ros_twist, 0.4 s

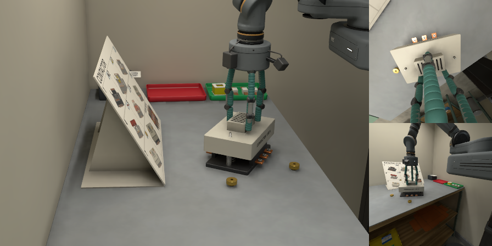R 451 208 957, 0 0 -100, -1 -100 0, 68. Base. Camera 722 1446 1427, -9 -93 -36, -100 9 1

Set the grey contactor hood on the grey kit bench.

twist: {linear: {x: 0.000, y: -0.028, z: 0.141}, angular: {x: 0.00, y: 0.00, z: -0.15}}
gripper: {position: 0.055}
cmd_vel: {linear: {x: 0.000, y: 0.000}, angular: {z: 0.000}}
